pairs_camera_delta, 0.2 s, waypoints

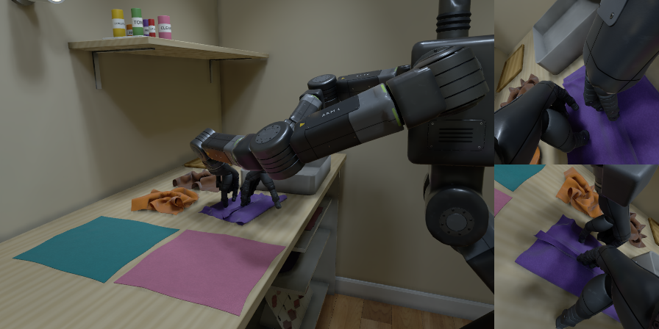R 39 114 1056, 8 99 13, -83 -1 56, 96, tips 15 -12 123, 21 105 125, 4 106 125, -13 107 122, -28 104 102. L -54 112 1131, 2 97 23, -39 22 -89, 25, tips 15 -20 124, 15 -74 125, 7 -44 74, -10 -40 66, -22 -40 59. Base. Camera 1191, -2 -97 -24

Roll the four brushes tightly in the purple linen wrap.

R: position x=+2 y=+2 z=+0 thumb thumb_x=+0 thumb_y=+0 thumb_z=+0 index index_x=+0 index_y=+1 index_z=+0 middle middle_x=+0 middle_y=-1 middle_z=+1 ring ring_x=+0 ring_y=+0 ring_z=+0 little little_x=+0 little_y=+0 little_z=+0 | L: position x=-2 y=+2 z=+2 rotation rx=-0.4 ry=-0.2 rz=+0.1 grip=+1 thumb thumb_x=+0 thumb_y=+0 thumb_z=+0 index index_x=+0 index_y=-3 index_z=+1 middle middle_x=+0 middle_y=+0 middle_z=+0 ring ring_x=+0 ring_y=+0 ring_z=+0 little little_x=+0 little_y=+0 little_z=-1 | base forward=+0 left=+0 turn_left=+0.0
